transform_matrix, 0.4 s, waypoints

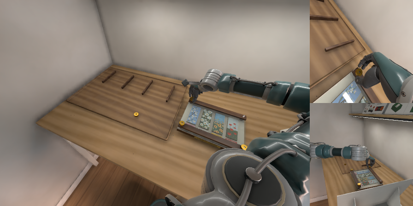R 382 -540 67, -1 0 -100, 78 -62 -1, 31, tips 15 23 124, 24 69 125, 7 70 125, -10 40 66, -21 39 60. Base. Head -38 46. Camera 114 -55 557, 55 -42 -72, -61 -79 0
matrix: 0.624 0.781 -0.010 0.382 0.781 -0.624 0.002 -0.540 -0.005 -0.009 -1.000 0.067; gripper: 0.031; thumb: 0.015 0.023 0.124; index: 0.024 0.069 0.125; middle: 0.007 0.070 0.125; ring: -0.010 0.040 0.066; little: -0.021 0.039 0.060
base: 0.000 0.000 0.000
head: -0.662 0.804

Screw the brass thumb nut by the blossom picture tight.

matrix: 0.116 0.993 -0.007 0.383 0.993 -0.116 0.006 -0.541 0.005 -0.008 -1.000 0.068; thumb: 0.014 0.023 0.124
base: 0.000 0.000 0.001
